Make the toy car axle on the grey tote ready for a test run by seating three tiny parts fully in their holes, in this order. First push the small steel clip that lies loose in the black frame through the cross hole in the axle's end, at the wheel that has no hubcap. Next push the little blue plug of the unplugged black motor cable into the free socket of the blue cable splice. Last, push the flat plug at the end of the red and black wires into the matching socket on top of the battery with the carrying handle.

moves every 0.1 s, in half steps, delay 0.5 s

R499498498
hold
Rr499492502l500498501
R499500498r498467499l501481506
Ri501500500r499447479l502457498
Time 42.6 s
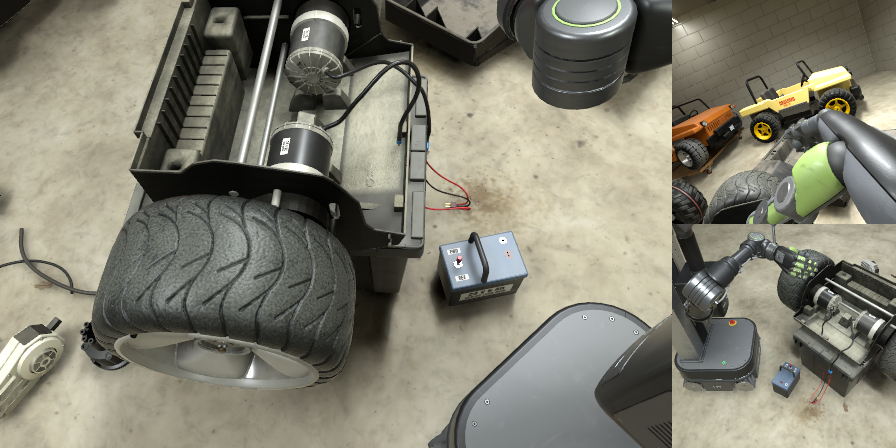C562 R525586371427535559559486580084t516498613i525600610m507602614r489602610l471598591e617576342

Rr500455457l503450477
Rr501479457l503467463
Rr501497473l501489469
Rl500500485
hold
R499512494498498496500t500506500i500495502m500494500
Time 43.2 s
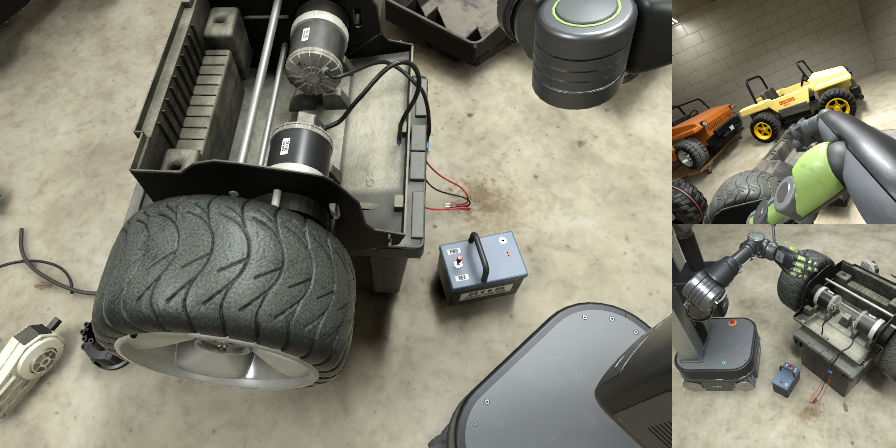C562 R525586371427535559558486580084t516498613i526600610m507602614r487557601l472566595e617576342

R498532487496496493500t500511500i500490503m500489500r500500499
R498562479492490488500t500507501i500497501m500497501l500500499
R498586470487488484500t501524499i499491502m500489501r500500498l500500498
R497602463485486479500t500502500i500498501m500496500r499500500l501500500
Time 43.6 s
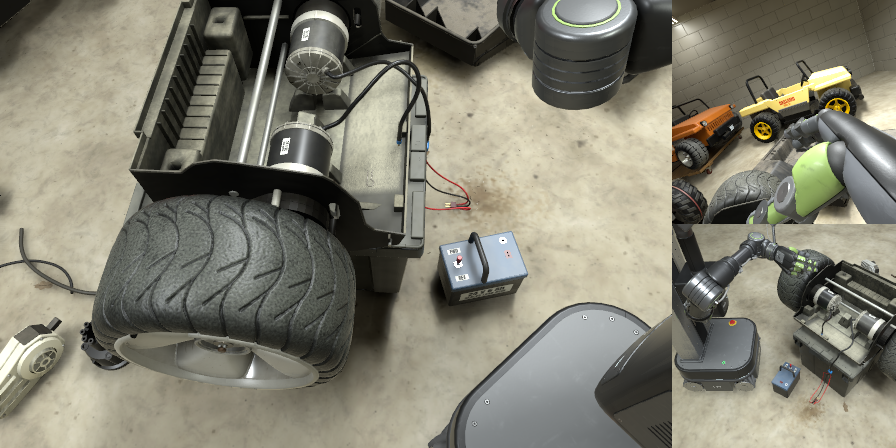C562 R525586371427535559558486580084t516498613i526600610m507602614r488546565l474544559e617576342

R496608462484484477500t500499499i500497501m500499499r500500501
R496610462484484477500t500500499i500497500m500500499r500500501l500500501
R496608462485484479500t500497500i500501500m500500499
R495606460486484478500
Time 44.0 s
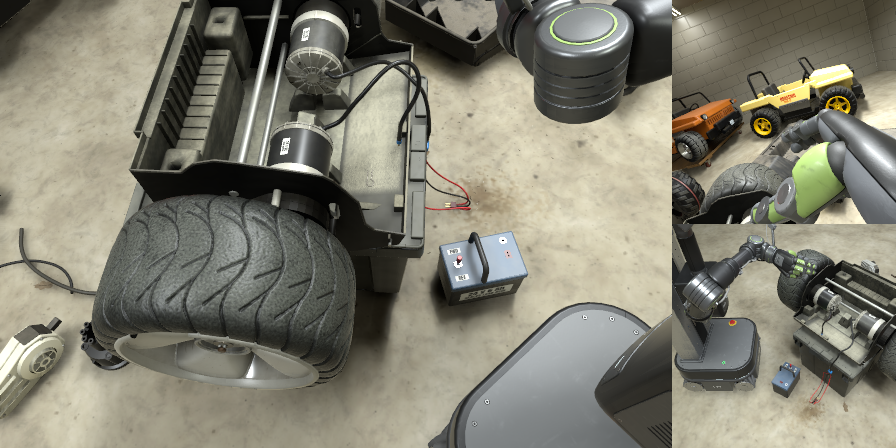C562 R524592369427539556555485582072t516506614i526593612m507595615r488546564l474544558e617577342

R496608462484484477500t500496500
R496606462484484477500
R496608462484484477500
R497606463485484479500e457524517
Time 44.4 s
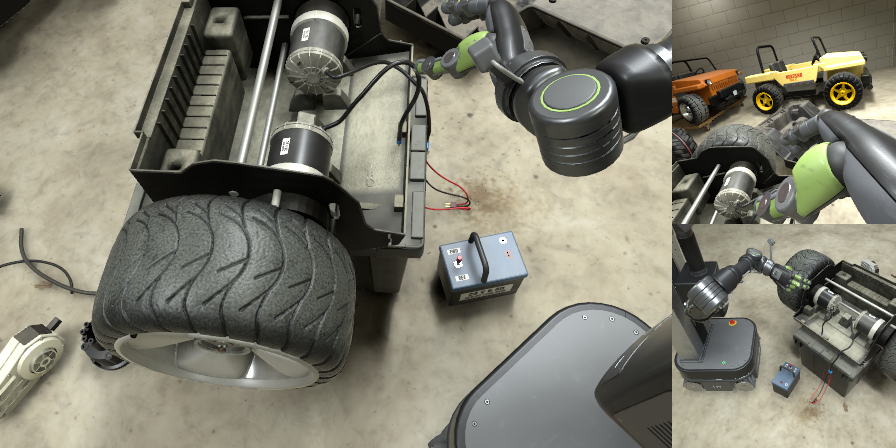C562 R524616360429557542543488589060t516513613i526588613m506591614r488546564l474544558e614580346

R497608463486484480500e455528518
R500608469487484484500e457532517
R505610475488484490500
R512608487494486501500
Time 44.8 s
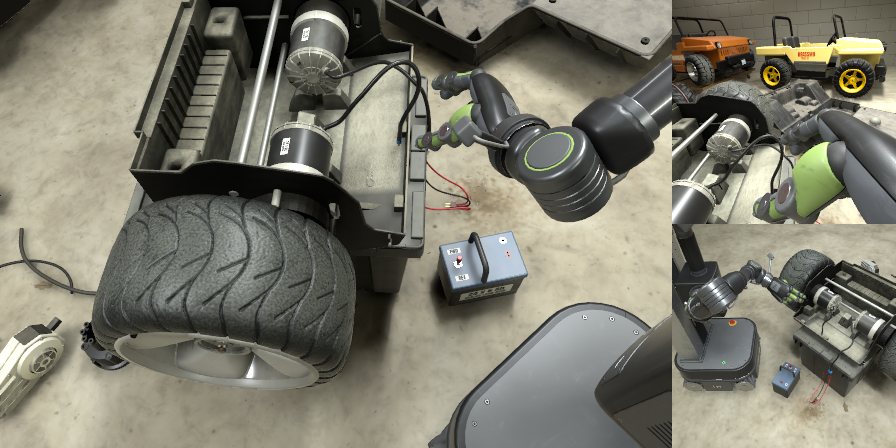C562 R523639352435571528531491595065t516510614i526591612m506590614r488546564l474544558e607583348

R519612497496488511500
R523614506499488521500
R530614514502490526500
R533614517502490530500
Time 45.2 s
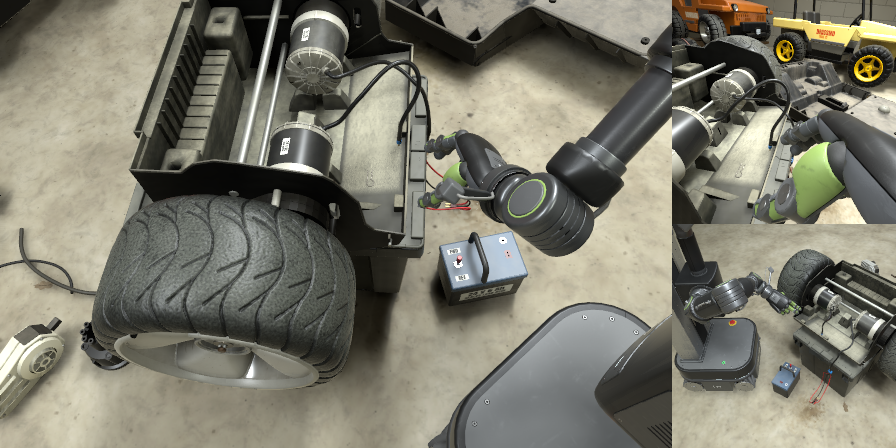C562 R523661345442580514520497598065t516509613i526591612m506590614r488546564l474544558e598589352

R531612518503490532500
R528600515503490528500
R522580512504492521500
R515548508503494514500
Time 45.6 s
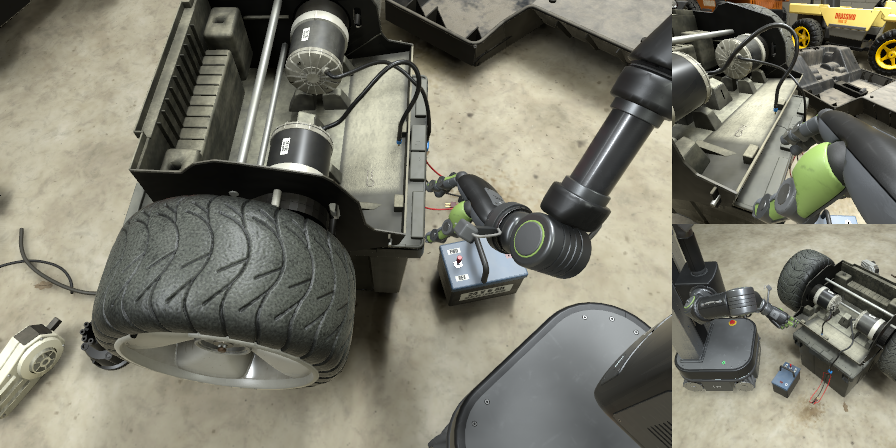C562 R527683345435575507512500599065t516509613i526591612m506590614r488546564l474544558e592601356

R506520504
hold
hold
hold
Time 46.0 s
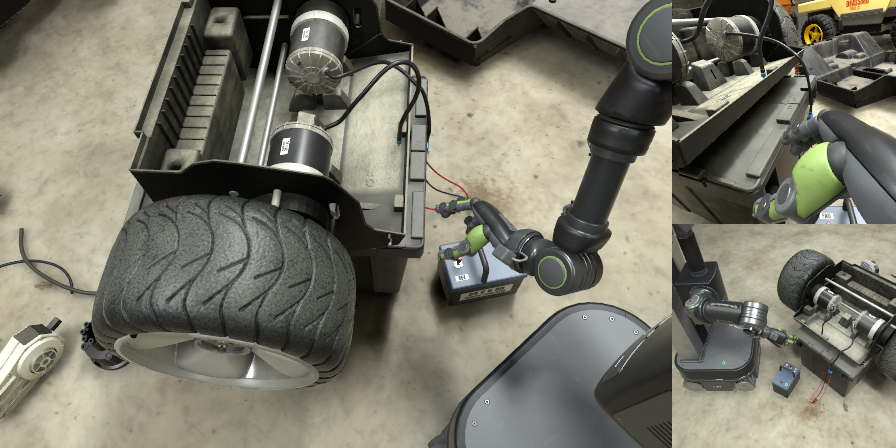C562 R532705348421561503505500600065t516509613i526591612m506590614r488546564l474544558e587619359

hold
hold
R499496498
hold
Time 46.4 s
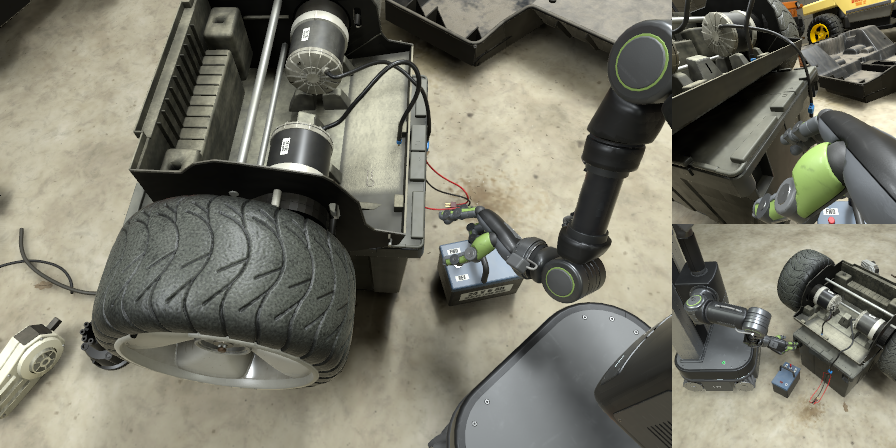C562 R534709349418557502503500600065t516509613i526591612m506590614r488546564l474544558e587622359

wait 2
R498500501t500497500i500502500m500503501
R496502500
R491506500500502500500t500498500m500502500
R491506500
